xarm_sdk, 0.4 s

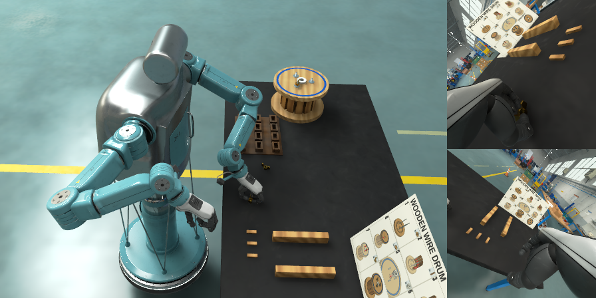R 364 -416 1105, 0 1 -100, 100 -1 0, 26, tips 15 18 124, 15 75 125, 6 43 74. L 449 -72 848, 0 0 -100, -100 8 0, 6, tips 17 -31 106, 18 -59 108, 7 -44 73. Base. Camera 616 -1130 2157, -19 70 -69, 96 28 2
right.set_servo_cartesian([363.6, -415.9, 1104.7, 179.8, -0.3, 89.6])
right.set_gripper_position(228)
right.move_thumb(15.5, 18.4, 124.2)
right.move_index(15.5, 75.0, 125.3)
right.move_middle(5.9, 43.4, 74.3)
left.set_servo_cartesian([449.4, -71.6, 847.6, -179.9, 0.0, -94.9])
left.set_gripper_position(50)
left.move_thumb(17.4, -30.7, 105.9)
left.move_index(18.2, -59.0, 107.8)
left.move_middle(6.6, -43.6, 73.3)
base.move(0.0, 0.0, 0.0)

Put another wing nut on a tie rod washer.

right.set_gripper_position(224)
right.move_thumb(15.3, 18.5, 124.2)
right.move_index(15.4, 75.1, 125.3)
right.move_middle(5.7, 43.5, 74.2)
left.set_servo_cartesian([449.7, -61.0, 867.8, -179.9, 0.0, -94.6])
left.set_gripper_position(0)
left.move_thumb(18.0, -36.2, 104.1)
left.move_index(19.2, -53.6, 104.8)
left.move_middle(6.6, -43.7, 69.2)
